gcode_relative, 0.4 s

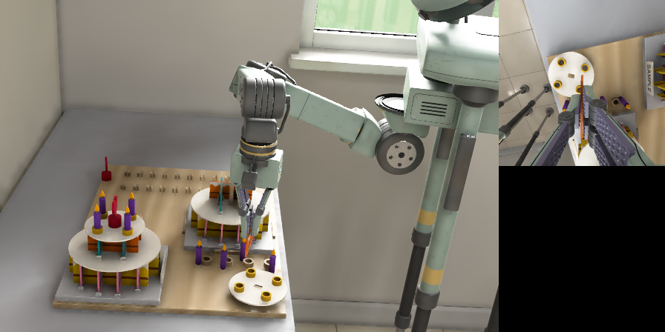R 488 448 950, 0 0 -100, 100 0 0, 2. Camera 336 1499 1570, 14 -89 -43, -98 -19 7

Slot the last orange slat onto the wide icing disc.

G91 G1 X9.1 Y-29.2 Z16.8 A-0.3 B0.1 C16.7 S0.2
